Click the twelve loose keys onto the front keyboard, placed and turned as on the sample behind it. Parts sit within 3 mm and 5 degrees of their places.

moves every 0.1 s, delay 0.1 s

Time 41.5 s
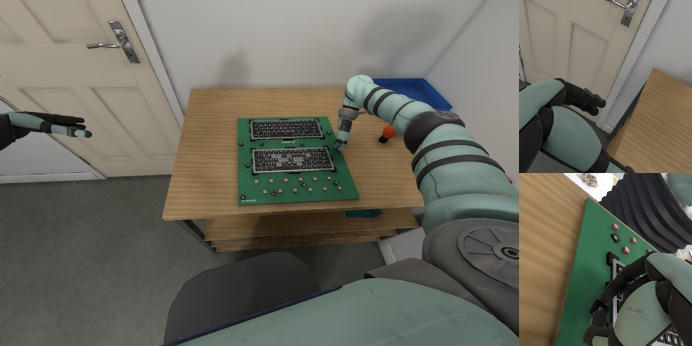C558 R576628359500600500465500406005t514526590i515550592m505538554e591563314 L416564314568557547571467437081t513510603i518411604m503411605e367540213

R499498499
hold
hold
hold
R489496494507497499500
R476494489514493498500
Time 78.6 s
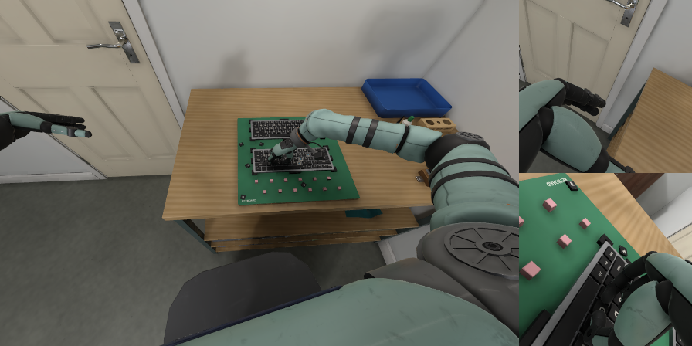C558 R522630343500600500400500496005t514526590i516550591m505537555e602568305 L416564314568557547571467437081t513510603i518411604m503411605e367540213

Rt500497500i500503500
Rt500497500i500504501
Rt499494501i499508501m500500501
Rt499494500i498508501m500500504
Ri498508501m500500505
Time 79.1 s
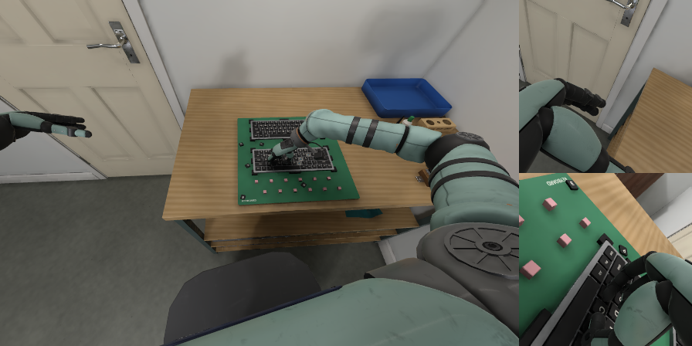C558 R522630343500600500400500496011t514522590i516554591m505537555e602568305 L416564314568557547571467437081t513510603i518411604m503411605e367540213

Rt500497500i498506501m500500505
R500499500t500496500i498509500m500500504
R500496500t499492500i497515500m500500503
R501492499t499488504i497521502
R505489499500500498500t500486510i499518509
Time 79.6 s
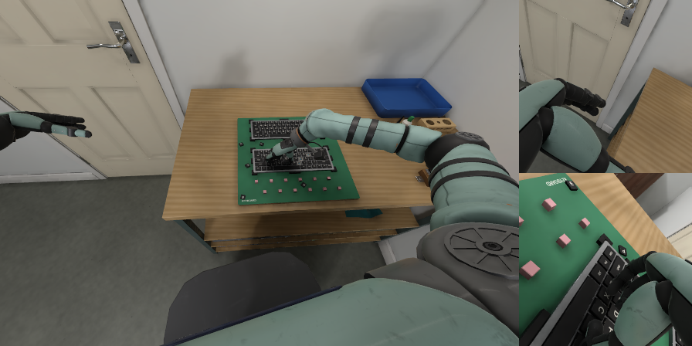C558 R522630343500600500400500496023t513515590i513565591m505537561e602568305 L416564314568557547571467437081t513510603i518411604m503411605e367540213

R509487499500500496500t501488512i500510512
R513487500501500495500t500492508i501502509
R515488500501500494500
R514491500500500494500t499498501
R511494500500500495500
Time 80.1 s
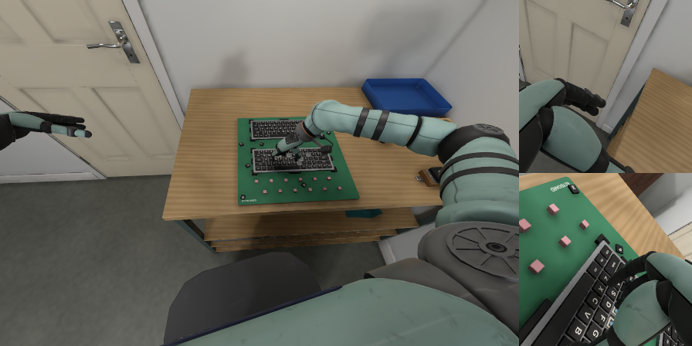C558 R527624343508600501400508496047t513500602i512581603m505537562e605562305 L416564314568557547571467437081t513510603i518411604m503411605e367540213

R506496500
hold
hold
R505502498
R509506498
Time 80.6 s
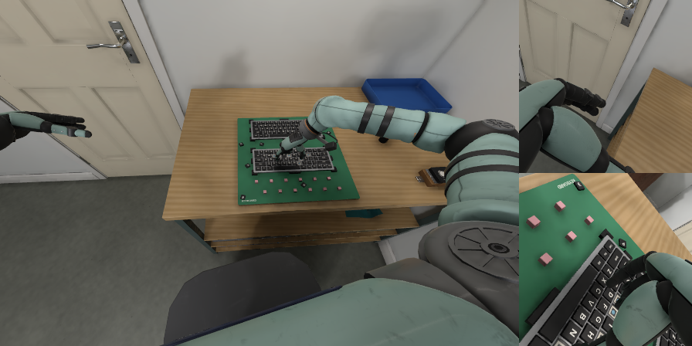C558 R530623343512599501401512496047t512499603i512580603m505537562e606560305 L416564314568557547571467437081t513510603i518411604m503411605e367540213

R507506499
R503506499
R501507499
R501507499
R501510499
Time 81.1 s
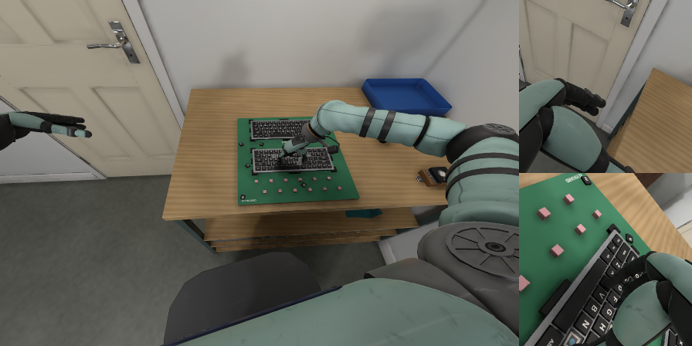C558 R532626343511599501401512496047t512499603i512580603m505537562e607561304 L416564314568557547571467437081t513510603i518411604m503411605e367540214

R501512500i501500501
R502512500
R502512500499500497500
hold
hold
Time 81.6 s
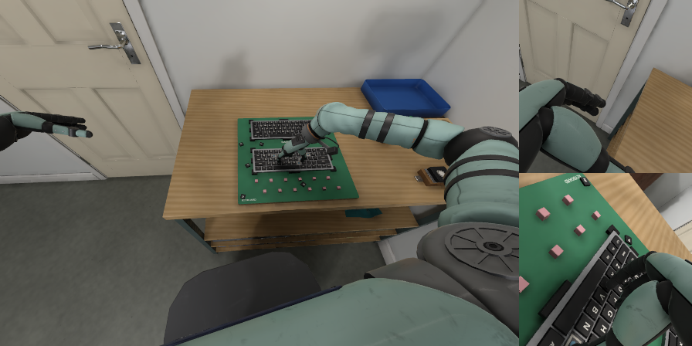C558 R532627344509600501400509496046t513499603i512578603m505537562e607563305 L416564315568557547571467437081t513510603i518411604m503411605e367541215

R503501500t500502498i501499497
R502491500500501496500t500506493i500493490
R494486506504503500500t500512488i501488488
R487485511508505505500t500511490i500489491
R481489515510507508500t501510493i501490496
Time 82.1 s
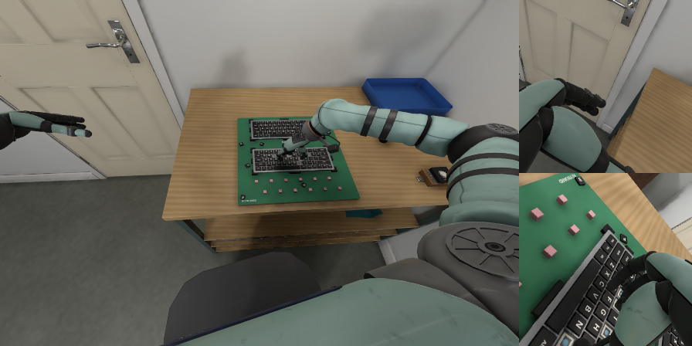C558 R531624344509600503400509499036t513505597i513571595m505537562e607561303 L416564314568557546571467437081t513510603i518411604m503411605e367540213

R477494520511508509500t501509497i501490499
R474499524507509507500t501506499i501495500
R472503526502510505500i500495500
R472507527496510503500
R474510525492510501500i500498500
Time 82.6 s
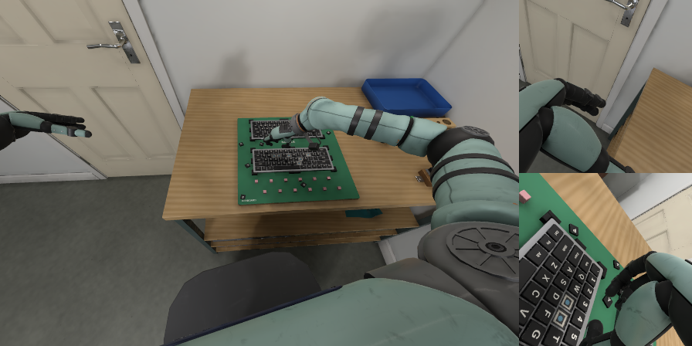C558 R518622357498599515401495515018t514517590i514559591m505537562e600566308 L416564314568557547571467437081t513510603i518411604m503411605e367540214

R478513521491509499500t500502500
R483513516491507498500t500503500
R491507508t500500499i500499500
R497501502499501499500t500502499i500496499m500500499
Rt501500500i500499500m500500501
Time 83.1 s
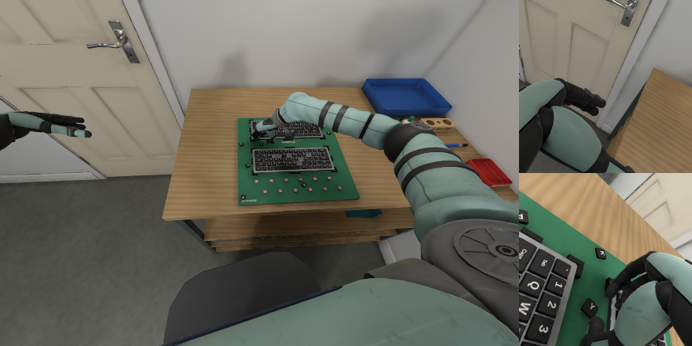C558 R507629367500600500404500528015t514520590i514557591m505537562e584571315 L416564314568557547571467437081t513510603i518411604m503411605e368540213

R501499499t500503500i500498499m500500499
R501500499t500501501i499502501m500500501
R500503497500502501500i500502500
R499505496500503501500
R500506497i500501500
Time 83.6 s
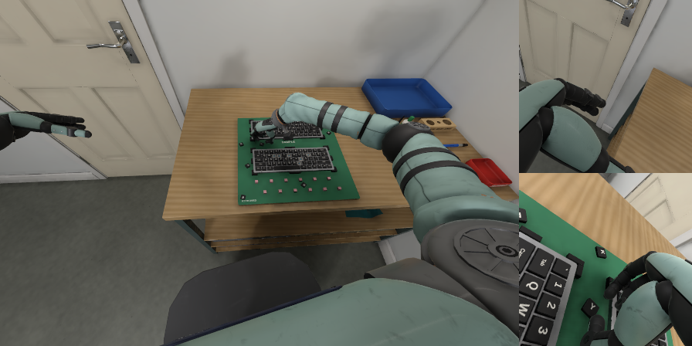C558 R507630367500600500405500530013t514521591i514556591m505537562e584571315 L416564314568557547571467437081t513510603i518411604m503411605e368540213

R501506498
hold
hold
Rt500503500i500497500
Rt501505500i501495500
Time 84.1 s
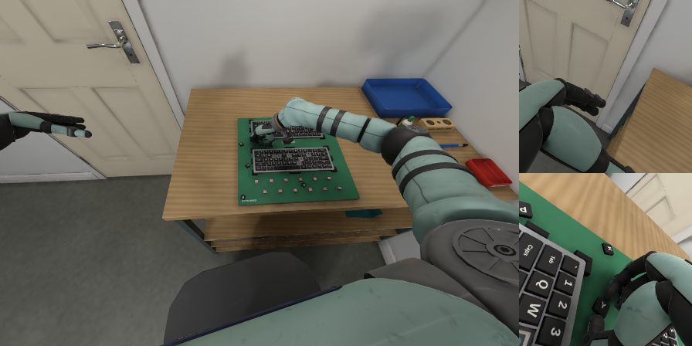C558 R507632366500600500405500531013t514521591i514557591m505537563e584573314 L416564314568557547571467437081t513510603i518411604m503411605e368540213

R500499499
Ri500495500
Ri500495500
Ri500495500
Rt500499500i500499500
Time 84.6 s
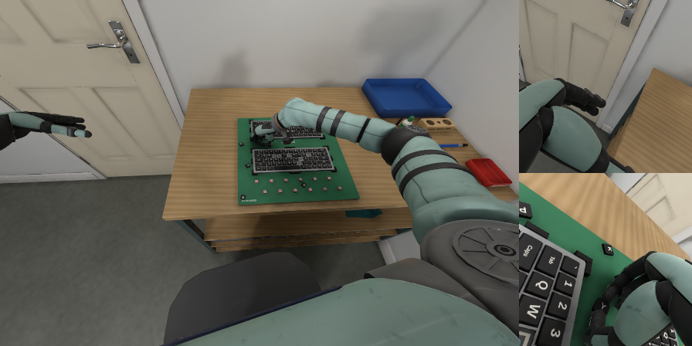C558 R507632366500600500405500531005t515526591i515551592m506537563e584573314 L416564314568557547571467437081t513510603i518411604m503411605e368540213

Rt500500499i501499499m500500499
Rt500503498i501498498m500500497
R501496499t500503498
R501494499t500504499i500496499m500500497
R501492499m500500497e499493503
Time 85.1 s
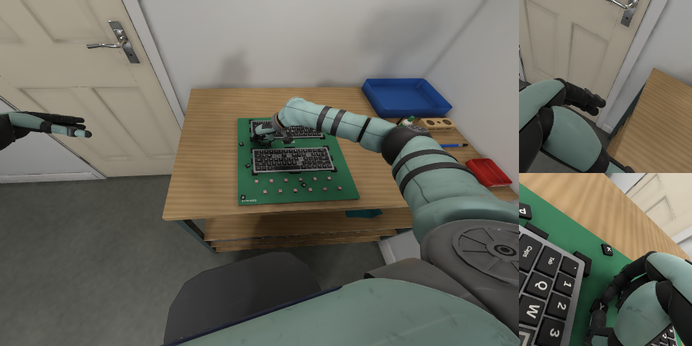C558 R507632366500600500405500531005t515526590i516550591m506537560e584572314 L416564314568557547570467437081t513510603i518411604m503411605e368540213

R500490499
R500490499t501504498m500500497
R501492499
R501494499
Rm500500498
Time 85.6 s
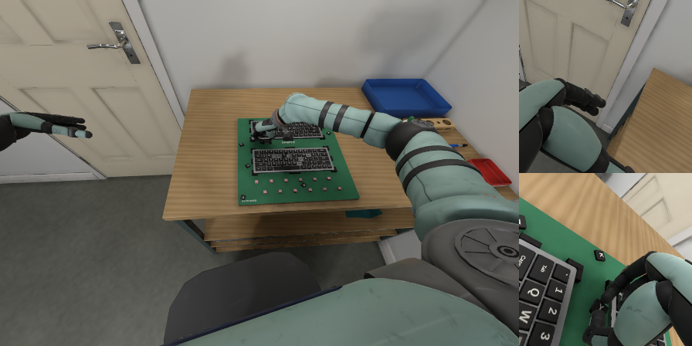C558 R507628366500600500405500531005t515526590i515550592m506537556e585569315 L416564314568557547571467437081t513510603i518411604m503411605e368540213

hold
hold
R509496495503511501500
R518494490507522503500
R524494485509529506500e536503479
R527494482510534508500e535518471
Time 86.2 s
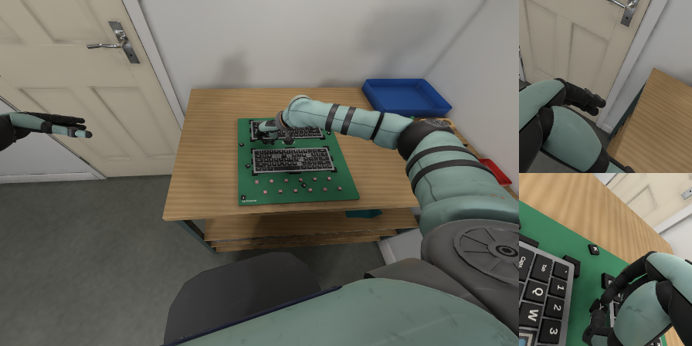C558 R511627364499600506412496547005t515526590i515550592m506537554e592567312 L416564314568557546570467437081t513510603i518411604m503411605e368540213

R529496483505538507500
R530499485498540504500
R529503487491538501500
R525506489488534499500
R520506491490527498500
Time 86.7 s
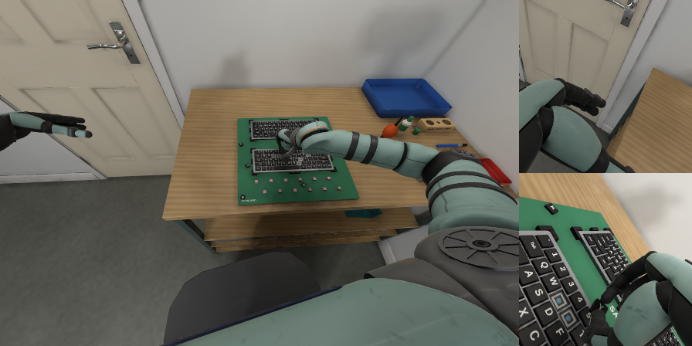C558 R526626356497599510463489592005t515526590i515550592m506537554e604576300 L416564314568557547570467437081t513510603i518411604m503411605e367540214

R514505493494518498500
R508505495497509499500
R503504498499503499500
R501504499
R500503499t500503499
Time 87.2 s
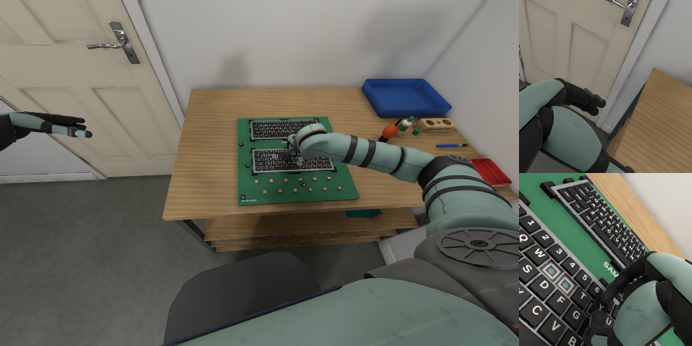C558 R532629353500600500491500600005t515526590i515550592m506537554e603579300 L416564314568557547571467437081t513510603i518411604m503411605e367540214

R500501499t500501500i500499500
Rt500499500i500501500
Rt500499500i500502500
Rt500498500i500503500
Rt500497500i500504500
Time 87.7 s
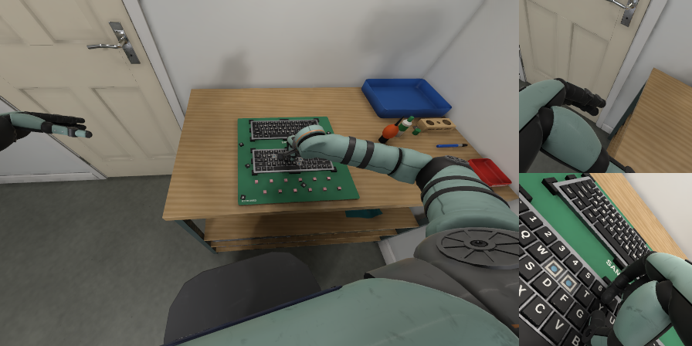C558 R532630353500600500491500600005t515525590i515550591m506537554e603579300 L416564314568557547571467437081t513510603i518411604m503411605e367540214

Rt499494500i499508500m500500501
Rt499495500i499508500m500500504
Rt499497500i498507500m500500505
Ri499505500m500500505
Rt499496500i498507500m500500504
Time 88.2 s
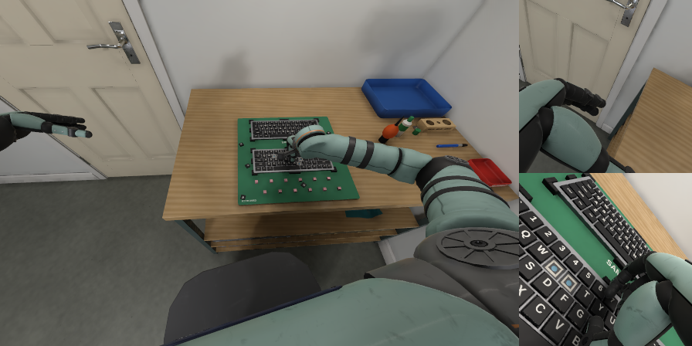C558 R532630353500600500491500600015t514520590i514558591m506537558e603579300 L416564314568557547571467437081t513510603i518411604m503411605e367540214

R500496500t497491500i498513499
R501492499499500500500t499486504i498519502m500500502
R501489494498500500500t499485510i499517510
R501487490496500500500t502488512i500507512
R502487487495500500500t500492508i501502509
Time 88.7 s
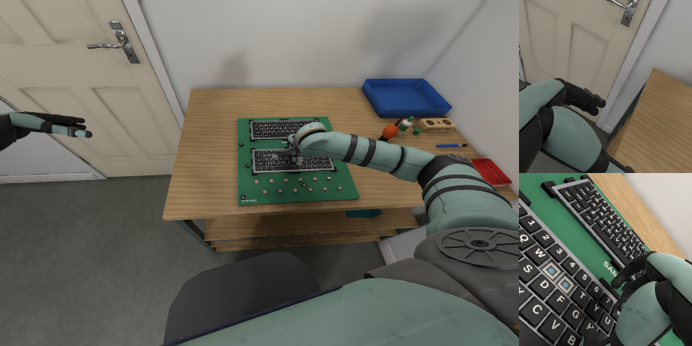C558 R532628352500600499491501600037t513507595i512578594m506536562e603578300 L416564314568557547571467437081t513510603i518411604m503411605e367540213

R502488486494500499500
R502491486494500499500
R501494489495500500500
R501496493497500500500
Rt500499500
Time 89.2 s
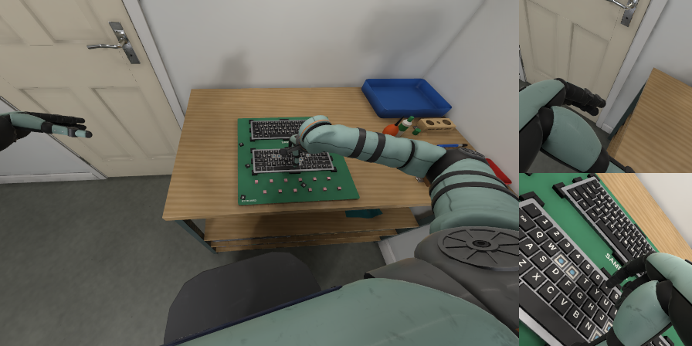C558 R533623345501599489491511599046t513499603i513580603m506537562e605574301 L416564314568557547571467437081t513510603i518411604m503411605e367540214

hold
hold
R500502495
R500506490
R500507492
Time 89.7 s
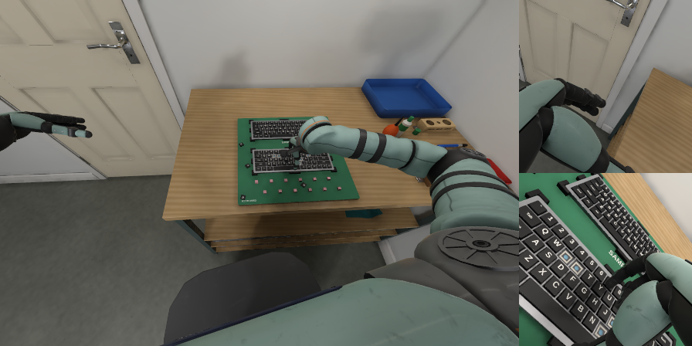C558 R533624343501599488491512599047t513499603i513580603m506537562e605574300 L416564314568557547571467437081t513510603i518411604m503411605e367540213

R501506497
R501506499
R500508499
R501510499
R501512499
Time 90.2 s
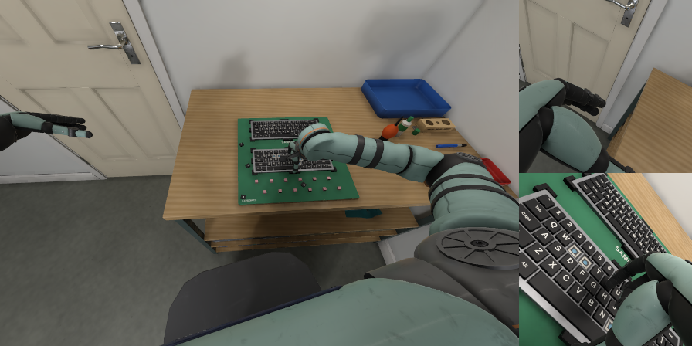C558 R533627343501599490491510599047t513499603i512580603m506537562e606577300 L416564314568557547570467437081t513510603i518411604m503411605e368540215

R502512500
hold
hold
R502500499t500502498i502497498
R500490500497500500500t500506493i501492491
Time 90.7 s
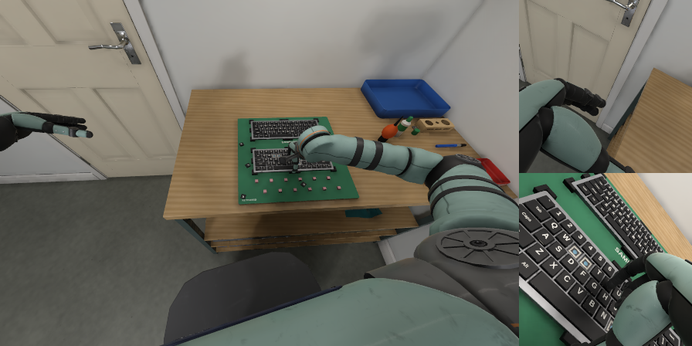C558 R533627343501600491491509599047t513499603i512580603m506537562e606577300 L416564315568557547570467437081t513510603i518411604m503411605e368541215

R489486506509496503500t500512488i501487489
R476486510521492505500t500511490i500490491e494510499
R466489513527490507500t500510493i501490496e488519499
R458494517527488508500t501509497i501491499e482523501
R453500522518486505500t501506499i501495500e474516510
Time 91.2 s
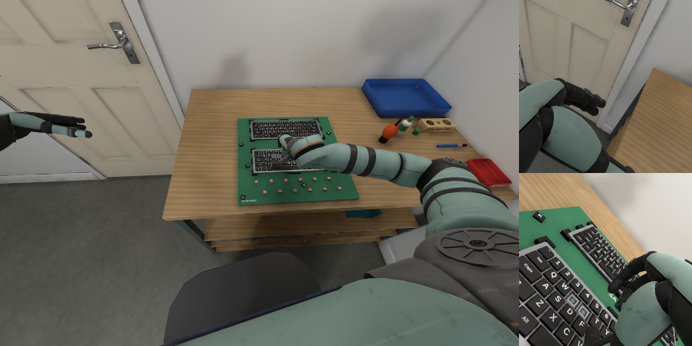C558 R520622349492597521480478595025t513513591i513564592m506537562e603580299 L416564314568557547571467437081t513510603i518411604m503411605e367540214

R451504526507484500500i500495500e466505521
R451507528495485495500t500501500i500497500e458491531
R453510526485486491500
R460511523481488489500t500502500
R468510518482490490500t500504500
